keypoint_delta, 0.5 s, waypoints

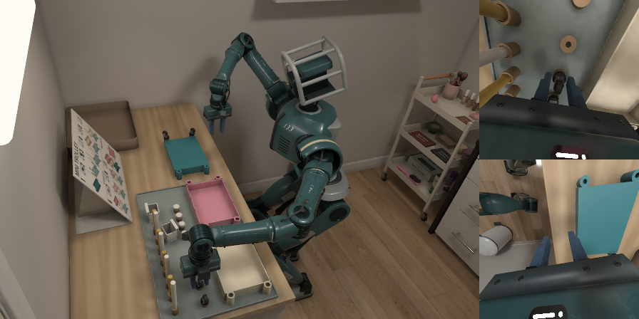R -40 900 1353, -1 100 0, -88 -1 -48, 36. L -57 1015 678, -2 100 0, 94 1 34, 31. Base. Camera 1049, 4 61 79, 100 -7 0

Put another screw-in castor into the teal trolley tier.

R500500500 L500502500472500490529501512 B500500500
